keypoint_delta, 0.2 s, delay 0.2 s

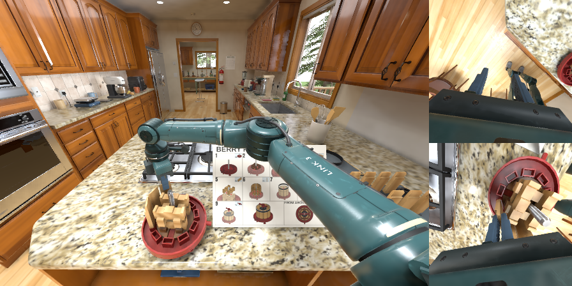R -175 372 374, -1 100 1, 53 1 -85, 6. L -512 255 106, -1 100 -2, 89 2 45, 52. Base. Camera 525, 0 48 88, 100 0 0

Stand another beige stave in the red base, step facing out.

R500501500492500513508500487 L500500500 B500500500
